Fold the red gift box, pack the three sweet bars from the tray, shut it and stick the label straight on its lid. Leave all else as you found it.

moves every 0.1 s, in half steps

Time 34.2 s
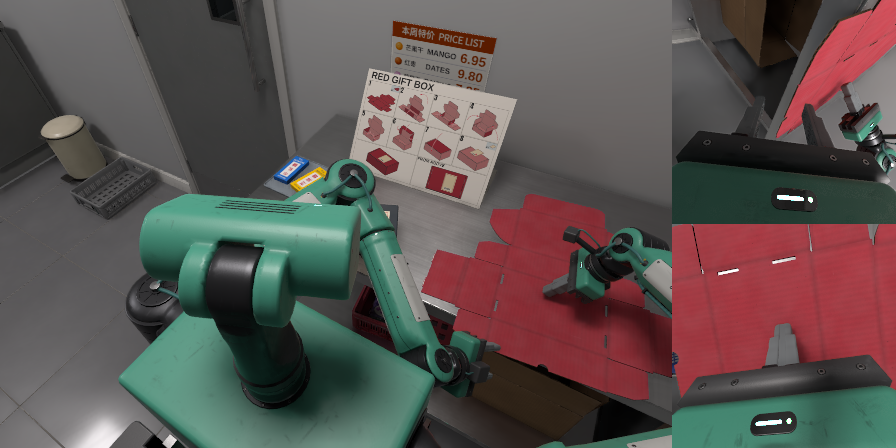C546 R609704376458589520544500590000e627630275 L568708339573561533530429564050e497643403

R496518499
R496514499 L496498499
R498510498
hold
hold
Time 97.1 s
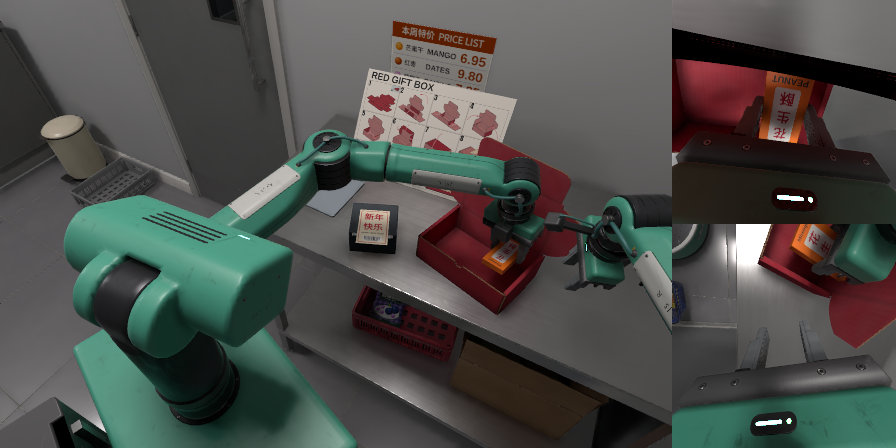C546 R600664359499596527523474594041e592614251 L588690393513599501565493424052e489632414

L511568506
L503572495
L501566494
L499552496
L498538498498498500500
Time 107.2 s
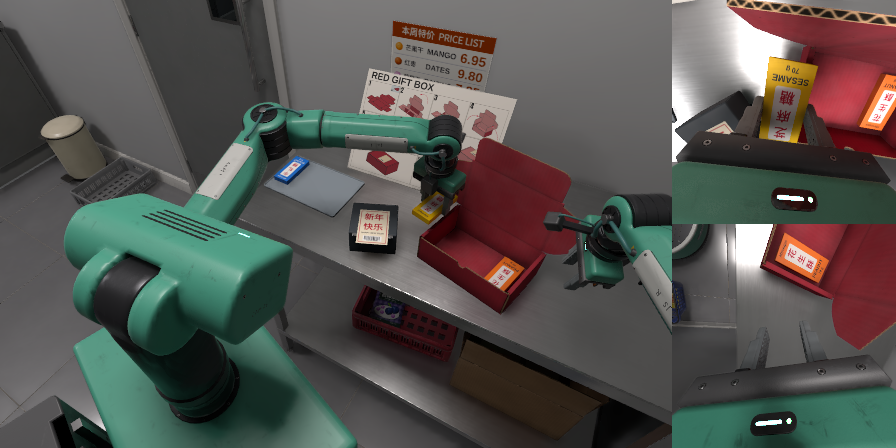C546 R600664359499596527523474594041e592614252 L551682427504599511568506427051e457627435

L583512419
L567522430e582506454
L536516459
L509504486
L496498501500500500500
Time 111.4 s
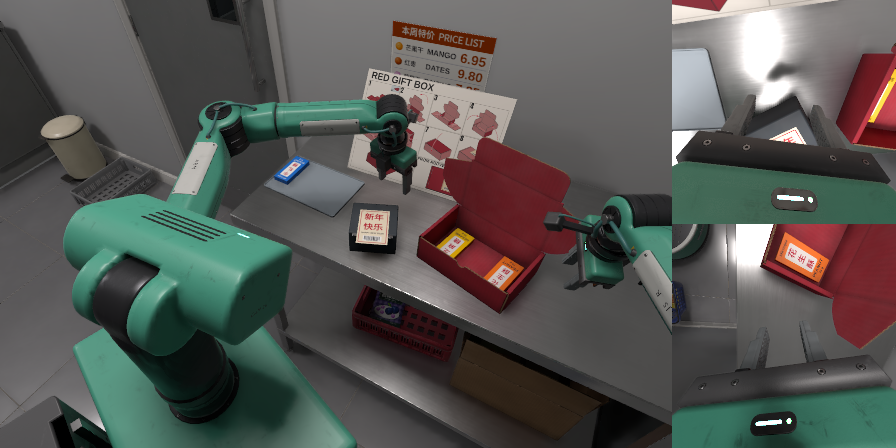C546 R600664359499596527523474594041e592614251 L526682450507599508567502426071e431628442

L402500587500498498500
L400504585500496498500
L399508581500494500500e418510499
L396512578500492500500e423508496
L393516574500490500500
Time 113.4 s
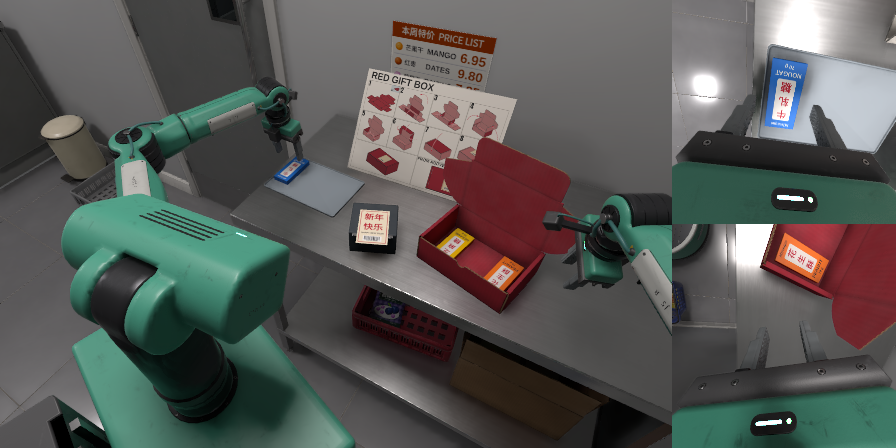C546 R600664360500596527523474594041e592614252 L455694501506599508582500442071e380638437

L501496496
hold
hold
L499526496500498500500
L499552494
L499556496500498500500
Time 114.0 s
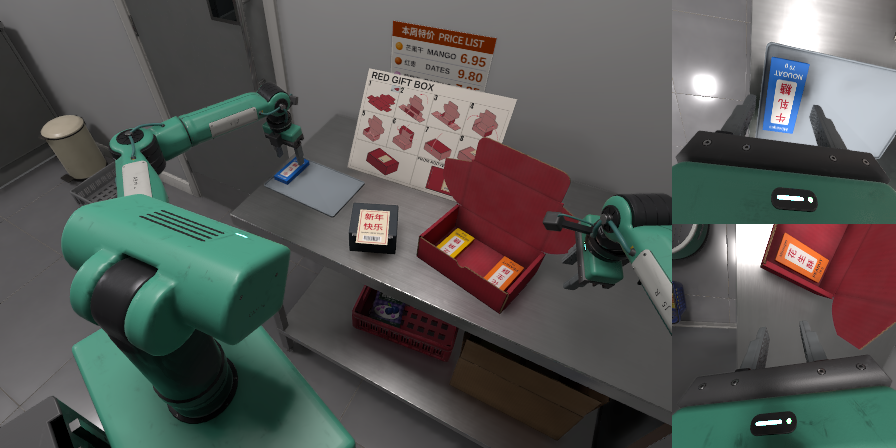C546 R600664359500596527523474594041e592614252 L455698501506599508582500443071e380639437

L499544496
L499534496
L499526496
L500514498
hold
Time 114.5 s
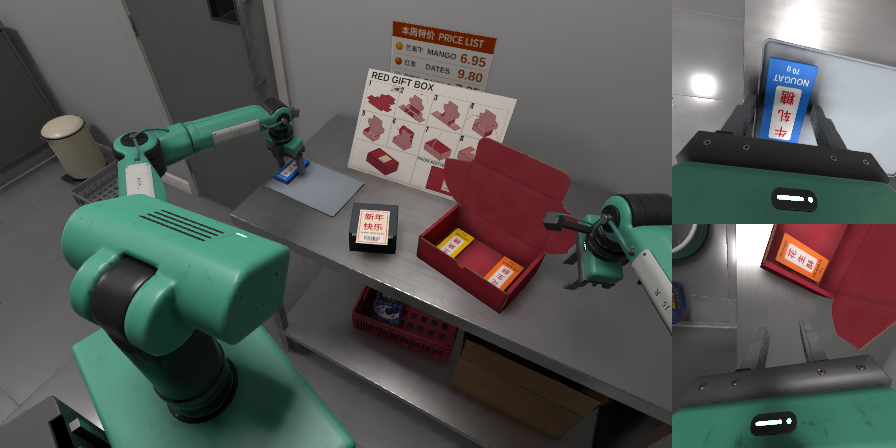C546 R600664359500596527523474594041e592614252 L455708501506599509582500443071e380641437

L502502498500500498497
hold
L500502498500500498497
hold
L502502498500500500497
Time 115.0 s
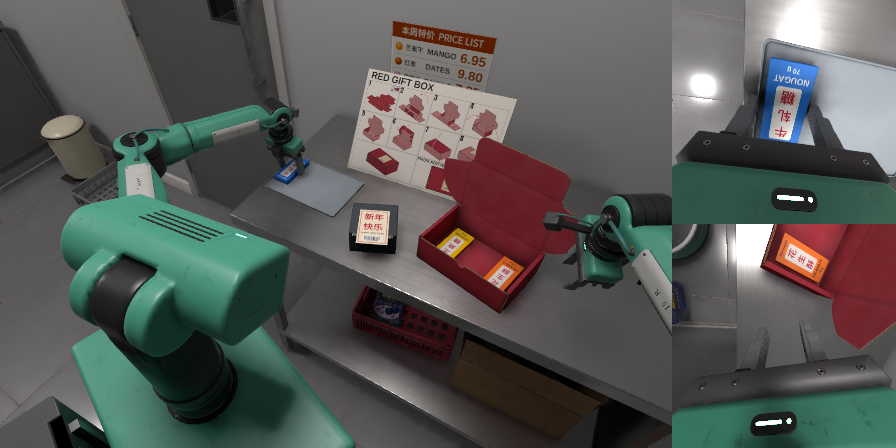C546 R600664360500596527523474594041e592614252 L455708501506599509583500444066e380641437

hold
L502502498500500498497
hold
L501502496500500498497
hold
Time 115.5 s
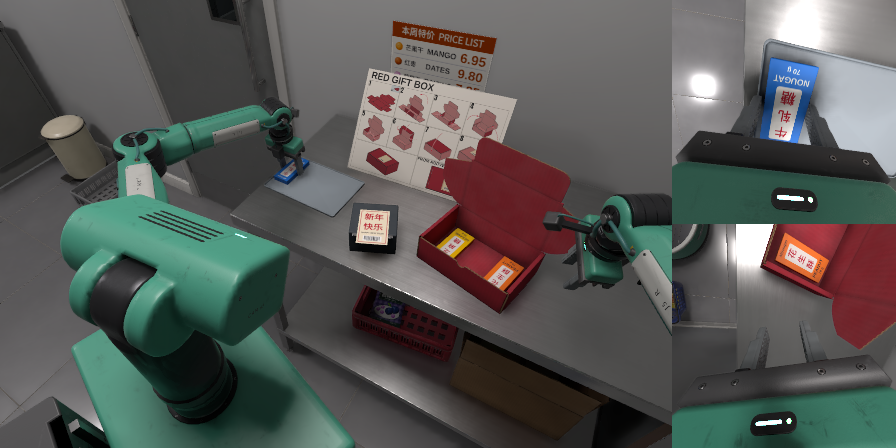C546 R600664360500596527523474594041e592614252 L455708501506599509583501444057e380641437

L501502496500500498497
hold
L501500496498500498497
hold
L501502496500500500497
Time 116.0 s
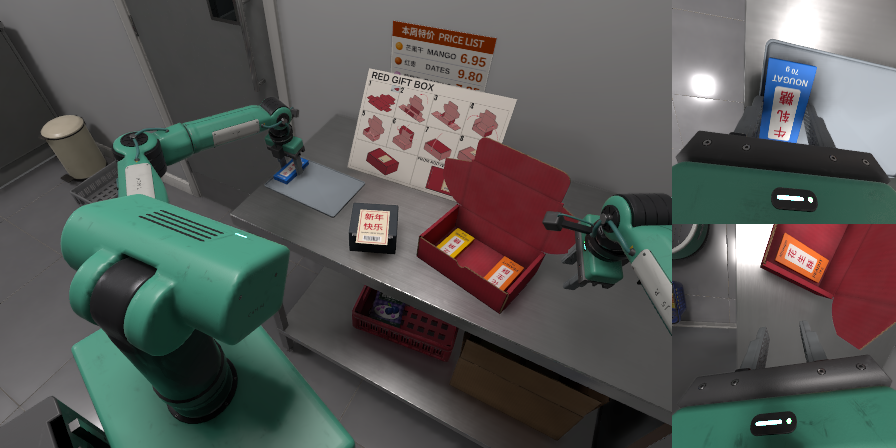C546 R600664360500596527523474594041e592614252 L455708501506599509583500444052e380641437

hold
hold
hold
L505462493
L512426487498502498500
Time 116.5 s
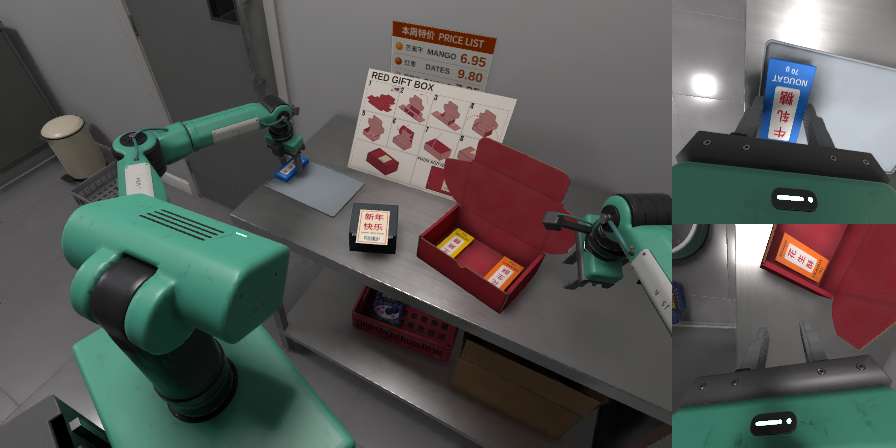C546 R600664360499596527523474594041e592614252 L456704500506599509583500443051e380641437

L540418469500506498500
L573434448500510500500
L598452432500512500500e555480519
L607464426500512500500e559478518
L610470423500512500500
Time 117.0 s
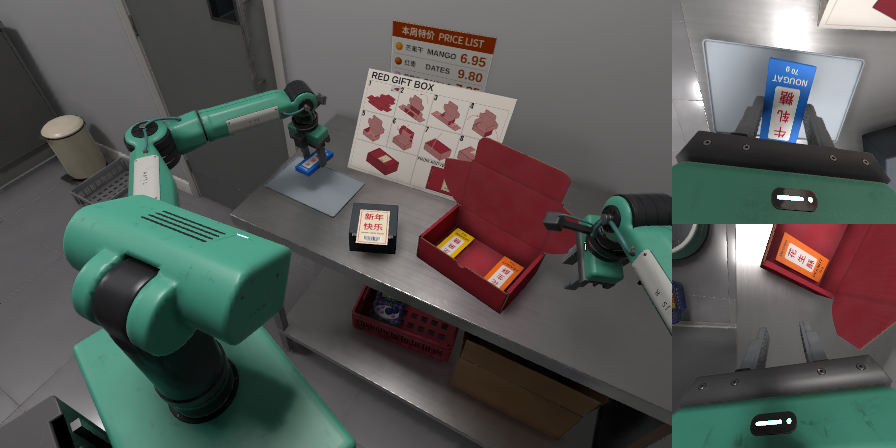C546 R600664360499596527523474594041e592614252 L476691487507599508577500437051e388636440

L612470421500514500500
L612470421500514500500
L610470421500512498500
L609474417500510498500e592482509
L608480413500510500500e597476504
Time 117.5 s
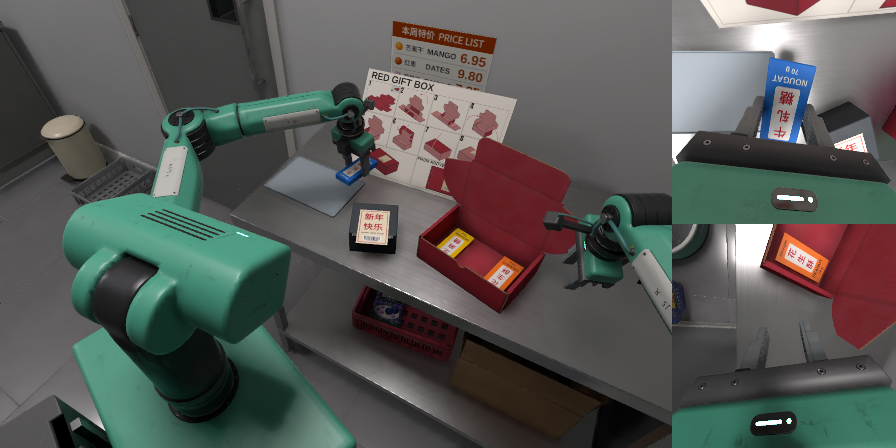C546 R600664360500596527523474594041e592614252 L509683465508599508569500428051e410632443

L603486410
L601490407498504498500
L598496403
L598498403
L598498403500500500500
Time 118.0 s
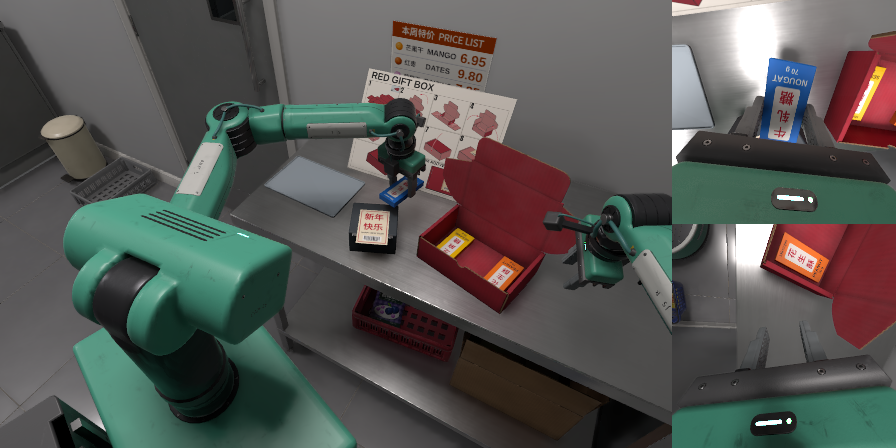C546 R600664360500596527523474594041e592614252 L533682443508599507567500426051e435629442

L598498403e610490470
L598498403e608488462
L598498403
L596498404
L594500406
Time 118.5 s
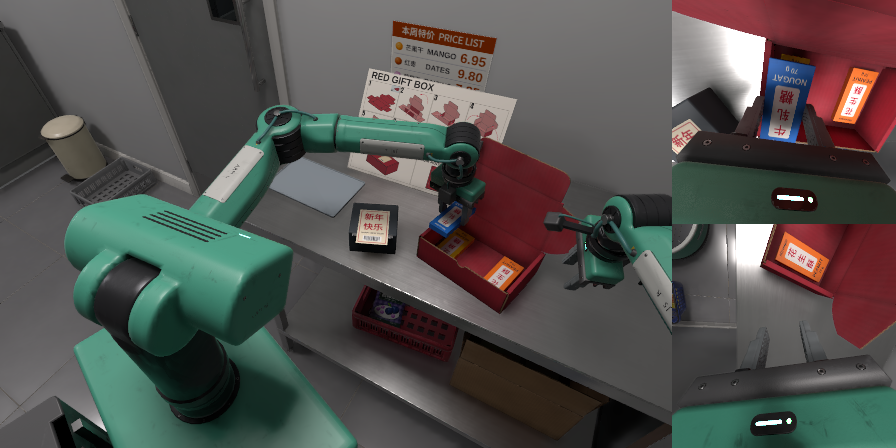C546 R600664359499596527523474594041e592614251 L563682415508599508567500426051e464627431

L584512414
L566524426
L538518457498500498500
L511504485
hold
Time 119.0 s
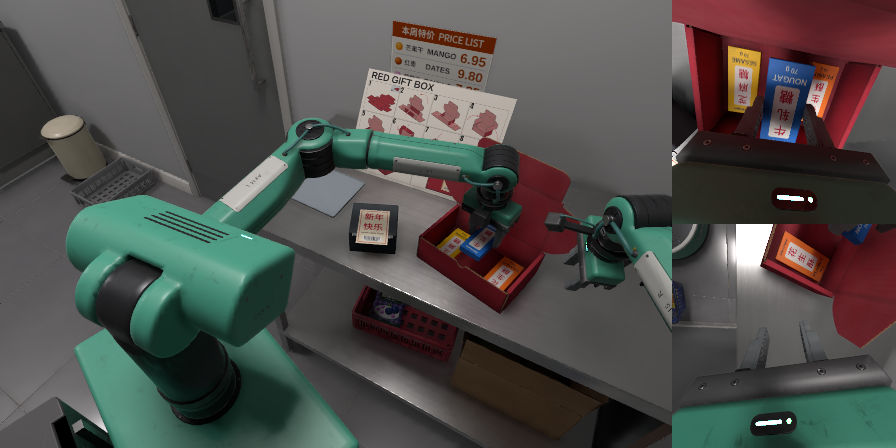C546 R600664359499596527523474594041e592614251 L576686402508599507567500426051e480629421

hold
hold
hold
L497498503
hold
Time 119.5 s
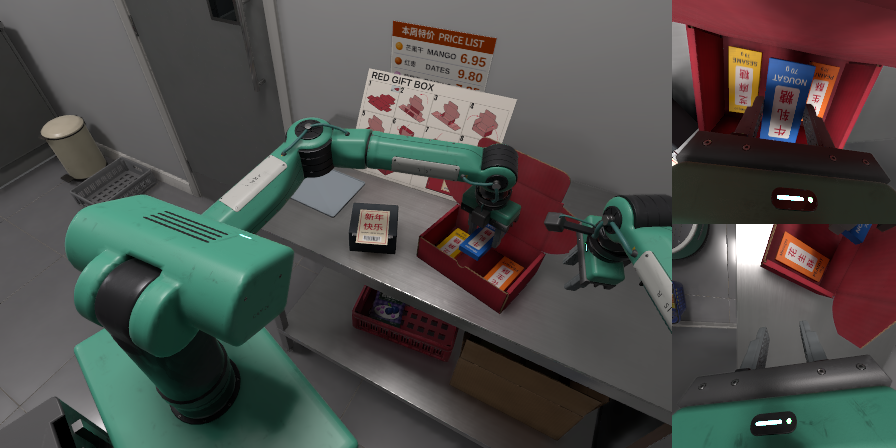C546 R600664359499596527523474594041e592614251 L576686403508599507567500426051e480629421

hold
hold
hold
L496528501
L494558501
L494570501
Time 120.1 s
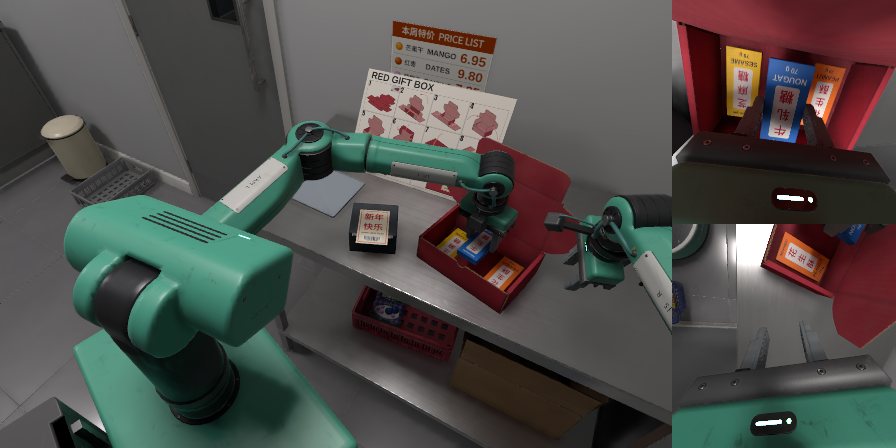C546 R600664359499596527523474594041e592614251 L575690403508599507567500426051e480632422

L496566501
L496558501
L496548501
L496536501
L496530499
